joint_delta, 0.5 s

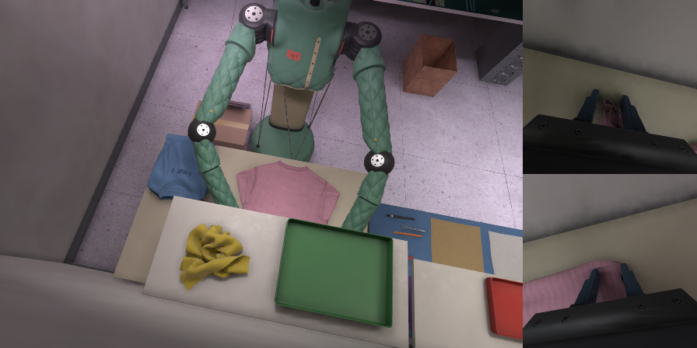R joints 78 17 -110 54 -131 37 69, 1108 -115 19, 67 0 -74, 0 -100 -1, 38. L joints 79 18 -119 39 79 -24 -138, 1165 272 19, 67 -1 -75, 0 -100 1, 39. Torso joints 738. Camera 1159 -45 1434, -38 -3 -93, -18 98 4

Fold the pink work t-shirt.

R499499498499496501501490 L500499504497507497490461
